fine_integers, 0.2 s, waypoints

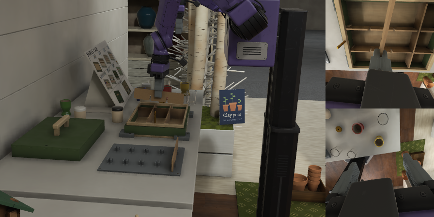R 341 -421 321, 0 0 -100, 0 -100 0, 94. L 382 125 131, 4 0 -100, -18 -98 -1, 3. Base. Camera 221 1701 533, 9 -96 -28, -100 -10 2
34084,-42101,32113,31399,-5,-5,9400,38232,12510,13134,-31196,2850,-599,290,0,0,0

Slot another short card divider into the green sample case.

34083,-42107,32101,31410,-4,-5,9400,38182,9216,10699,-31375,487,-648,0,-6,-3,4
